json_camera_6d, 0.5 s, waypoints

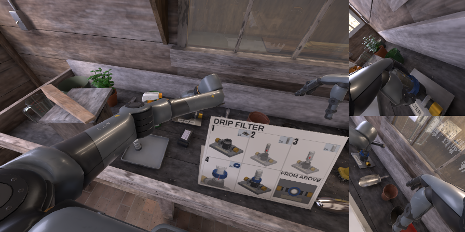R 478 -44 482, 0 68 73, -13 -72 68, 96, tips 17 -13 122, 29 106 123, 6 107 125, -18 107 121. L 81 -54 782, 1 68 73, 83 40 -39, 48, tips 17 -14 123, 26 -79 125, 6 -79 125, -15 -72 120. Base. Head 16 47. Camera 630, 0 -68 -73
{"right": {"position": [0.478, -0.044, 0.482], "rotation": [-0.992, 0.096, -0.086, -0.129, -0.724, 0.678], "gripper": 0.096, "thumb": [0.017, -0.013, 0.122], "index": [0.029, 0.106, 0.123], "middle": [0.006, 0.107, 0.125], "ring": [-0.018, 0.107, 0.121]}, "left": {"position": [0.081, -0.054, 0.782], "rotation": [0.556, -0.614, 0.561, 0.831, 0.399, -0.387], "gripper": 0.048, "thumb": [0.017, -0.014, 0.123], "index": [0.026, -0.079, 0.125], "middle": [0.006, -0.079, 0.125], "ring": [-0.015, -0.072, 0.120]}, "base": [0.000, 0.000, 0.000], "head": [0.279, 0.820]}

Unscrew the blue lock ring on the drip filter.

{"right": {"position": [0.458, -0.055, 0.573], "rotation": [-0.960, 0.209, -0.187, -0.281, -0.706, 0.650], "gripper": 0.096, "thumb": [0.017, -0.013, 0.122], "index": [0.029, 0.106, 0.124], "middle": [0.006, 0.107, 0.125], "ring": [-0.018, 0.107, 0.121]}, "left": {"position": [0.081, -0.054, 0.783], "rotation": [0.521, -0.625, 0.582, 0.853, 0.376, -0.361], "gripper": 0.033, "thumb": [0.019, -0.029, 0.121], "index": [0.026, -0.071, 0.124], "middle": [0.006, -0.072, 0.124], "ring": [-0.015, -0.072, 0.121]}, "base": [0.000, 0.000, 0.000], "head": [0.279, 0.820]}
